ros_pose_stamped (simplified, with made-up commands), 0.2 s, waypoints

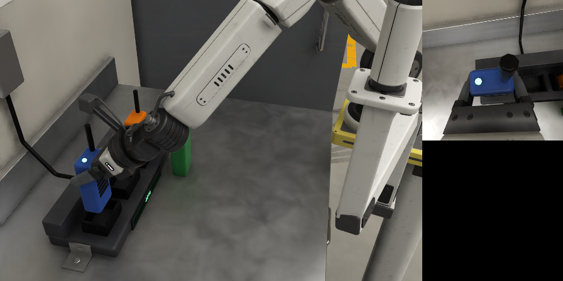R 551 435 165, 80 15 -59, 18 -98 0, 54. Camera 111 872 674, 33 -72 -61, -91 -42 0
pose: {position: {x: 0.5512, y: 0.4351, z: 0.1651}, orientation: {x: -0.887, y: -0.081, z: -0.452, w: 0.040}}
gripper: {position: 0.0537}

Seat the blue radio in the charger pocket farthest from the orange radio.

pose: {position: {x: 0.5511, y: 0.4348, z: 0.1654}, orientation: {x: -0.888, y: -0.082, z: -0.452, w: 0.041}}
gripper: {position: 0.0435}
